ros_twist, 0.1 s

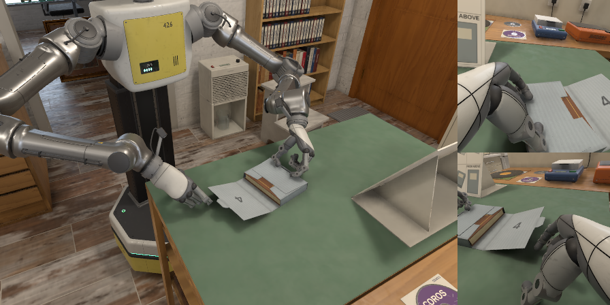R 573 -145 14, -1 62 -79, 100 1 0, 38, tips 13 14 127, 16 88 129, 7 47 80, -11 43 71. L 662 98 34, -1 -67 -74, -100 0 1, 27, tips 15 -21 122, 17 -80 124, 7 -47 80, -11 -43 71. Base. Camera 1126 -502 630, -63 52 -58, 63 78 2

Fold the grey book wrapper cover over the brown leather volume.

right_twist: {linear: {x: -0.008, y: 0.007, z: -0.003}, angular: {x: 0.00, y: 0.00, z: 0.00}}
right_gripper: {position: 0.038}
right_thumb: {thumb_x: 0.000, thumb_y: 0.000, thumb_z: 0.000}
right_index: {index_x: 0.000, index_y: 0.000, index_z: 0.000}
right_middle: {middle_x: 0.000, middle_y: 0.000, middle_z: 0.000}
right_ring: {ring_x: 0.000, ring_y: 0.000, ring_z: 0.000}
left_twist: {linear: {x: 0.000, y: 0.000, z: 0.000}, angular: {x: 0.00, y: 0.00, z: 0.00}}
left_gripper: {position: 0.030}
left_thumb: {thumb_x: 0.000, thumb_y: 0.000, thumb_z: 0.000}
left_index: {index_x: 0.000, index_y: 0.000, index_z: 0.000}
left_middle: {middle_x: 0.000, middle_y: 0.000, middle_z: 0.000}
left_ring: {ring_x: 0.000, ring_y: 0.000, ring_z: 0.000}
cmd_vel: {linear: {x: 0.000, y: 0.000}, angular: {z: 0.00}}
